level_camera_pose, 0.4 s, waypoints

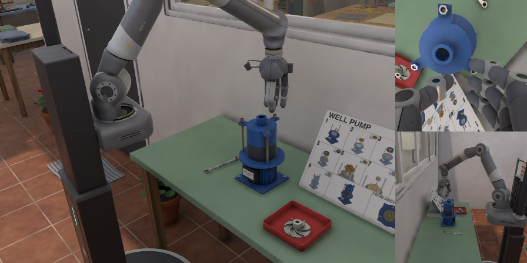R 228 583 1326, 0 100 0, 36 0 93, 22, tips 0 -24 176, 30 21 178, 0 21 178, -30 21 178. Camera 891, -4 45 89, 100 8 0
R557646582500600500536500593022t500500500i500500500m500500500r500500500

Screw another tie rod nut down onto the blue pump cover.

R559648586500600500462500592022t500499500
